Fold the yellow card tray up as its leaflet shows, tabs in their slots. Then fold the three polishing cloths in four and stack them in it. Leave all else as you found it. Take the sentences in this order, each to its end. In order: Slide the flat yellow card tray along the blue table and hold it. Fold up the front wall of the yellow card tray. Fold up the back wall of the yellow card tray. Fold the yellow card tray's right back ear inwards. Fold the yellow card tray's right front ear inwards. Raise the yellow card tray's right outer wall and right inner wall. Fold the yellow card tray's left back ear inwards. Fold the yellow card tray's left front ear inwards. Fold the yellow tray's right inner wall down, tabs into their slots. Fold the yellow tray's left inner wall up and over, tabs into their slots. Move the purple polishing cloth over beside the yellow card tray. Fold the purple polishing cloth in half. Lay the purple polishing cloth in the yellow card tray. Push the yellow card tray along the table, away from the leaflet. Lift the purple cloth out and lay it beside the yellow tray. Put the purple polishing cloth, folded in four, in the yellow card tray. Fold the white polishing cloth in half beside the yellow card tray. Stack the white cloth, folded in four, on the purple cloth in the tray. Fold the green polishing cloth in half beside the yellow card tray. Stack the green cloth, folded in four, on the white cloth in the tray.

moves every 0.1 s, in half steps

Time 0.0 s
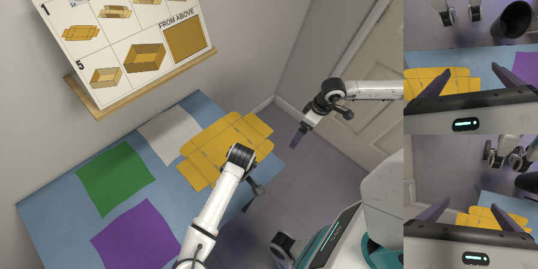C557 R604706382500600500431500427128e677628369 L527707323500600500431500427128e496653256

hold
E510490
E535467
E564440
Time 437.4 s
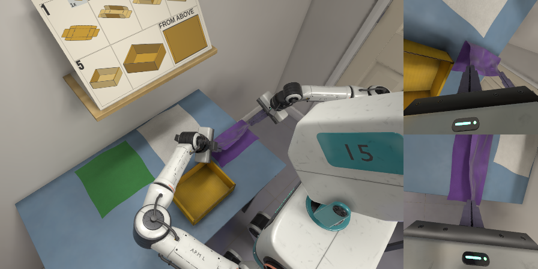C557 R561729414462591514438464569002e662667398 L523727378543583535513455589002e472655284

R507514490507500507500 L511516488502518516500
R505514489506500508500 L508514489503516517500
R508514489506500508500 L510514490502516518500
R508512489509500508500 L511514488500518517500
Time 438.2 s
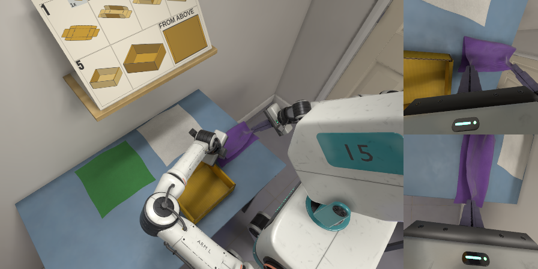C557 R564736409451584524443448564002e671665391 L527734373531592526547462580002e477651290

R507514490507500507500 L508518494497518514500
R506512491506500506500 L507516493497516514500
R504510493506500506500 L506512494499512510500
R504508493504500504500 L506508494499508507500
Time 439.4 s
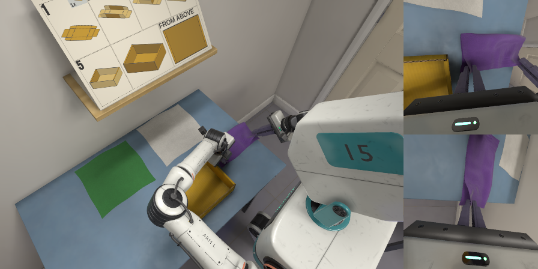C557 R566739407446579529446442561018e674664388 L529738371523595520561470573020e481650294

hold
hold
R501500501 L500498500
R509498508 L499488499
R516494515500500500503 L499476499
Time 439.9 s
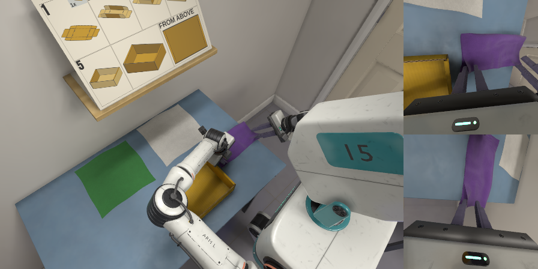C557 R567739408446579529446442560026e675664388 L529737371523595520561470573020e481649294

R522494518 L497468497
R523494522500502500505 L496464496500500500503
R522496524494504500500 L491464497501504501500
R519496524487508499500 L489466500503510503505
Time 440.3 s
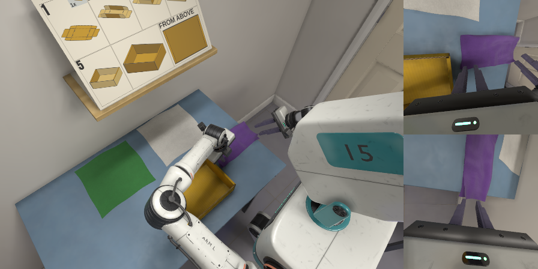C557 R571737412447580528447443562031e678661384 L528730371523595521562469572020e480646292

R513496521480512498500 L486470503504514501500
R506494517477514498504 L483474503506518503506
R502496516476514499500 L482476502507518504500
R503496514474516498500 L482476505507518504500
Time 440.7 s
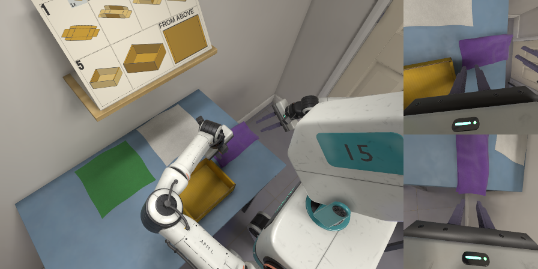C557 R573737416450584520453455576035e677661385 L525724371523595522571468562026e478644289

R502496513474516498500 L482478505504520504500
R500496514476516499503 L482480505504518504503
R502496516477516498500 L482480505507518504500
R502494513476514496500 L480478503507518504500
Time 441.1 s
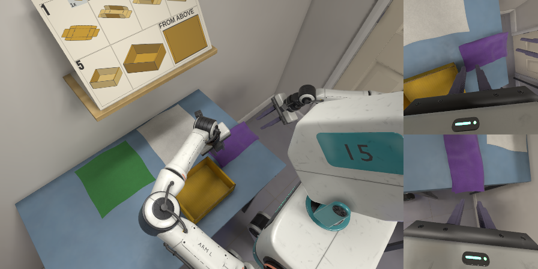C557 R574736419453588509463471588038e675663388 L521719372523594523581468550029e477644288

R500496511474514498500 L479480502506518503500
R500498511474516498503 L476484502506518503500
R500500508476516499500 L470490499506520506500
R499502504476514499500 L466496495509524506503
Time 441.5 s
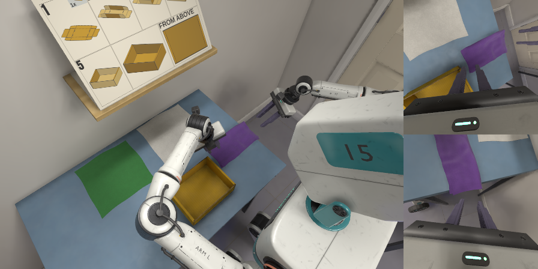C557 R574735422455589497473490596041e671664391 L515715372524594524588469536029e475645285

R499504501476514496500 L462500494509524506500
R497506500476516496500 L460504492507524504500
R497506500476516499500 L457506492507524504500
R499506499476516499504 L457504492509522506500
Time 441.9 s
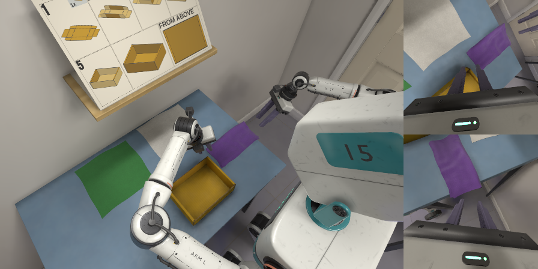C557 R573736422455588485484509598041e667666394 L506716371525593525594470517032e472648281

R500506500476516496500 L457504492509522506500
R497506500474514498505 L459504491509524506500
R497506500474514498500 L457506492506524506500
R499506499476516496506 L457504492506524506500
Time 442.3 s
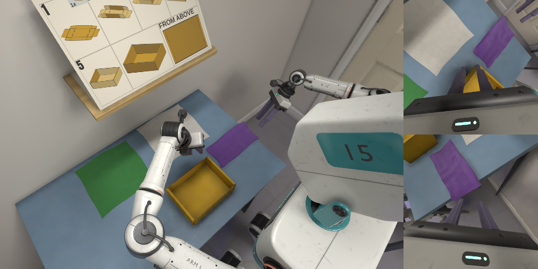C557 R573737422454585473496528596046e664668396 L497717369526593526596474498032e469651277

R497506500477516498500 L459504494509524506500
R497506500476514499500 L459504491509524506500
R500506500474514498500 L457506492509522506500
R499506501474516498500 L459504494509522506500
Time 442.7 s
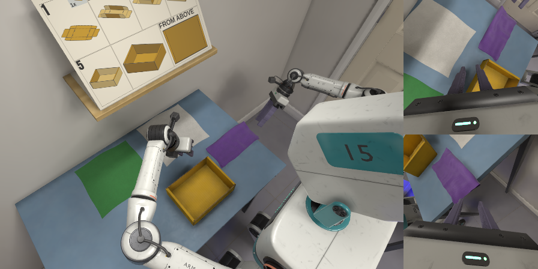C557 R572738422452580463507546589047e660670398 L488718367527592527595478479032e467654274

R497506500476516499500 L457504492507524504500
R499504499476516499503 L457504489507524504500
R499504499474516498500 L457504492509524506500
R497506500476516496505e483506509 L459504494507524507503
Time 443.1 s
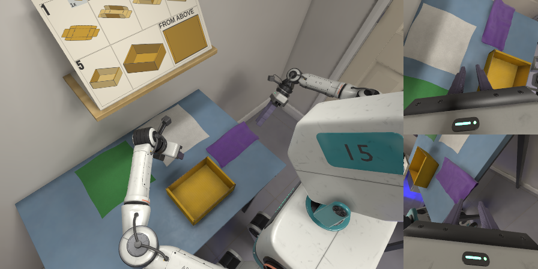C557 R572739422448572455518562577050e658672400 L478718365529592528590484460032e466657272

R497506500477514498500 L459506494507524507500
R497506500476514499500 L459504491509524506500
R499506499474516498500 L456504491509522506500
R497506500474516498500 L457504492507522504500
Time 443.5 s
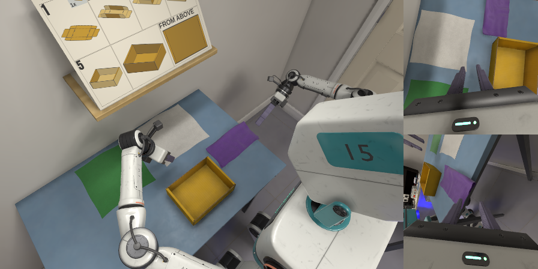C557 R571741421443564448527574561052e654674401 L469719364530591528582490444035e466659271

R499506501476516499500 L460506492507524504500
R499506499476514499503 L462504494507524507500
R499504499477514498500 L463504495507522507500
R500504500480512498500 L467504494507518504500
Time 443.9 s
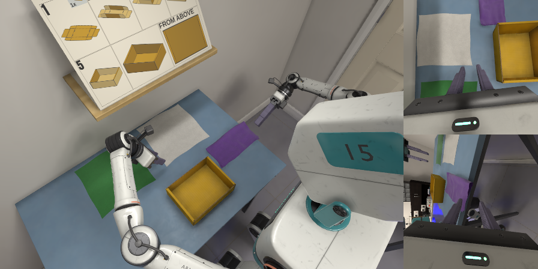C557 R571742421438555444534584543055e652677402 L460720362532591528571497430035e466661273

R497504500484510499500 L473504493506514503500
R497504500490506499500 L477502495503510503500
L487500499501506501500
hold
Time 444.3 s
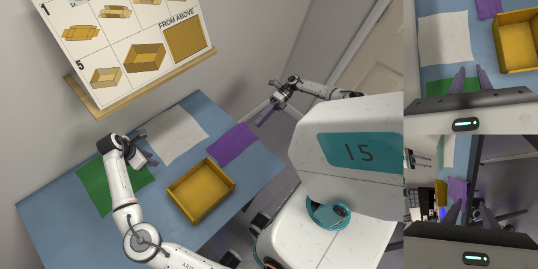C557 R571743422436550442537586534055e651679402 L455721361533590528565500424035e467662275

R500498500500500500500
hold
R499500499499500501497
R494500494497500503497
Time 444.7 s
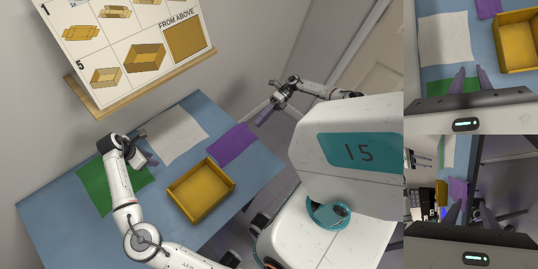C557 R571742421435549442537587533055e651679402 L455721361533590528565500424035e467662275

R490502490496500504500
R483502486493500507497
R477500481492500509492
R476500476490500510500
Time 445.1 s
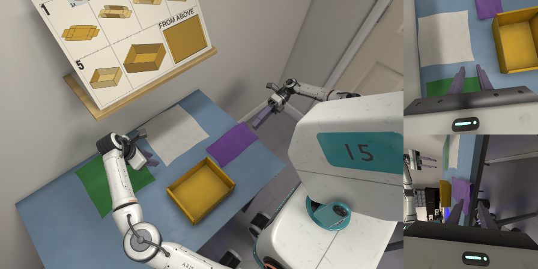C557 R566742418433543440532590529044e649681402 L455721361533590528565500424035e467662275

R476500476489502512496
R476502479490502510500e492508503
R477500481492500509500
R483498486494500509500
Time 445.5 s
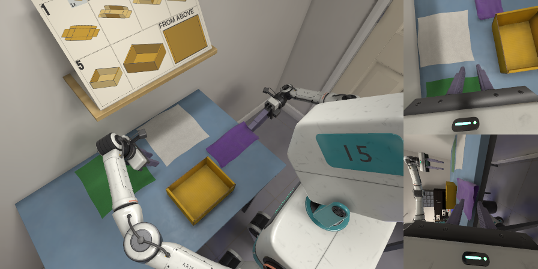C557 R561743413430533437525594522040e647683402 L455721361533590528565500424035e467663275

R488500489494500506500
R494502494497500503500
hold
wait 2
R501498499500500500492
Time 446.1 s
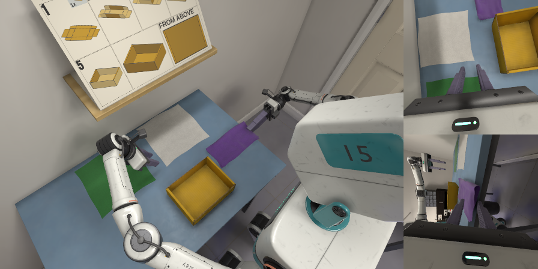C557 R560743412429531437523595520040e647685402 L455721361533590528565500424035e467662275

hold
R501496501
R501496501500498500500
hold
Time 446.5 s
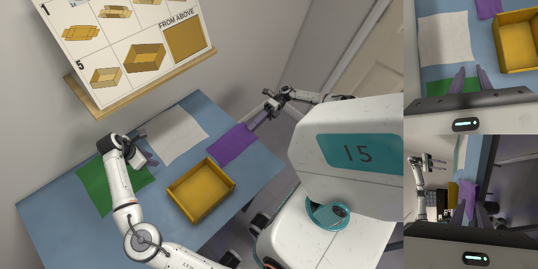C557 R561742412429531436523595521032e647684402 L455721361533590528565500424035e467662275

R499498499500500500492
hold
R500500500500500500492
hold
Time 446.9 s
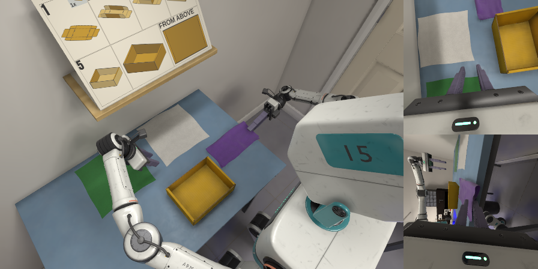C557 R560742412429531436523595521016e647684402 L455721361533590528565500424035e467662275

R500500500500500500494
hold
hold
R500500500500500500496
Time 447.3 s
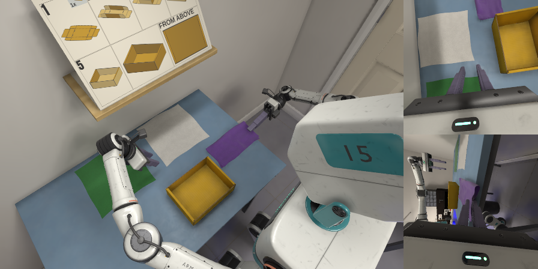C557 R560742412429531436523595521010e647684402 L455721361533590528565500424035e467662275

hold
R500500500500500500497
hold
hold
hold
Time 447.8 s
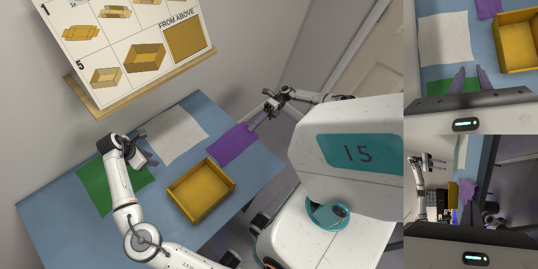C557 R560742412429531436523595520002e647684402 L455721361533590528565500424035e467662275

R497486497503500497500
R496472496506500494500
R494464494508500491500
R491460492510500490500
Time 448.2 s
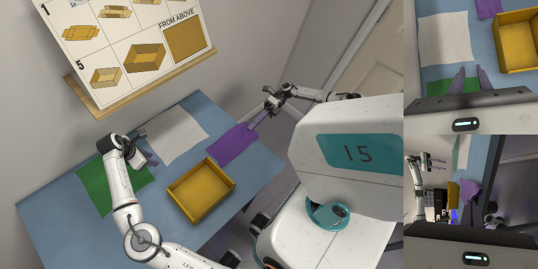C557 R560737411431536438527593524002e650680402 L455721361533590528565500424035e467662275

R490458490512500487500
R488456489511500486500
R487452488511500486500
R484452485512498487500
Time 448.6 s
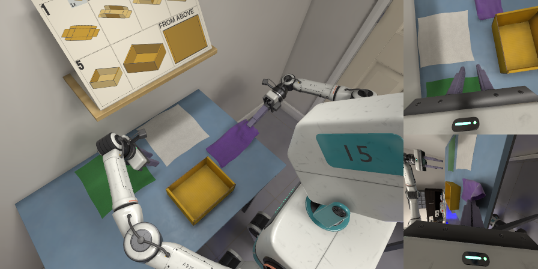C557 R557727409435548442536587532002e655673401 L455721361533590528565500424035e467663275

R483452483512498487500
R481454482511500486500
R481454482512500484500
R480454481514500486500
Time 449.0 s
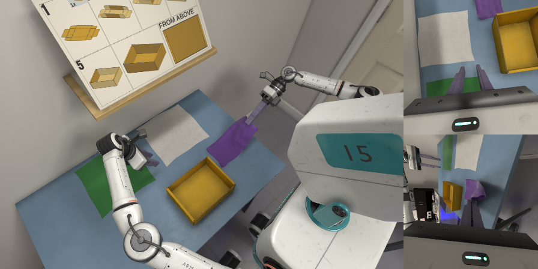C557 R553717405441561447545579540002e656669401 L456721361533590528565500424035e467662275

R478454479512500487500
R477456478510500490500
R476458476510500490500
R477458475508498489500
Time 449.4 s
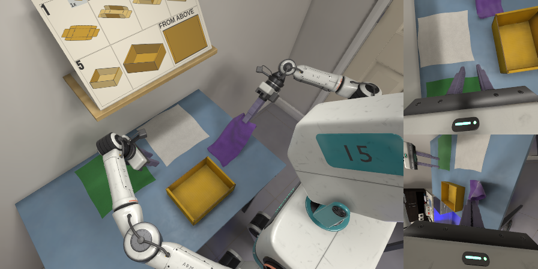C557 R548707400447570453552571547002e652667403 L456721361533590528565500424035e467662275

R476456476508500489500
R474458475510500490500
R473458474508500491500e463476512
R474458472508500491500e458472512
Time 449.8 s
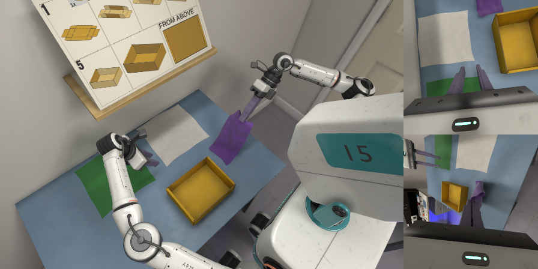C557 R542697395453577458558563552002e645663406 L455721361533590528565500424035e467662275

R475458474510500490500e459472511
R476460476510500490500
R474458475508500491500
R474458475508500491500
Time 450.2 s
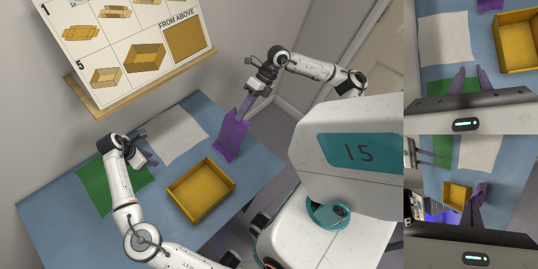C557 R537688389459583463562555556002e635657408 L455721361533590528565500424035e467662275

R475456474508500491500
R475456474510500490500
R475458474510500490500
R475458474507500490500
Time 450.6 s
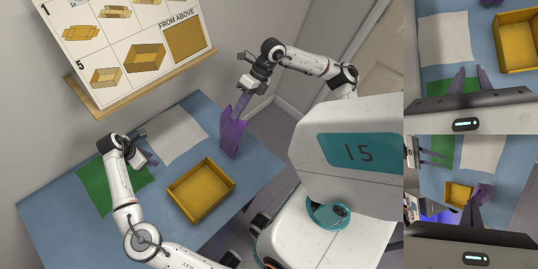C557 R531679383465589469566546559002e623649408 L455721361533590528565500424035e467662275

R477458472506500491500
R478458471507500493500
R480462469508500494500
R480466466507500493500
